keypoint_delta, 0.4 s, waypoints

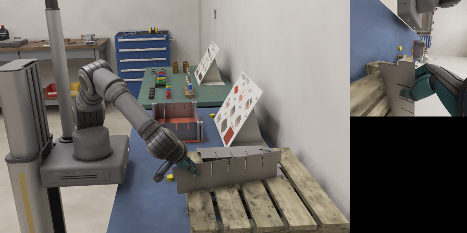R 42 495 964, 66 73 18, -27 0 96, 12, tips 13 27 105, 20 52 106, 5 52 105. Base. Camera 1444, -1 32 95, 100 3 0

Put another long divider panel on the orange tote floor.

R606491530466528485464528493t500500500i500500500m501500500 B500500500
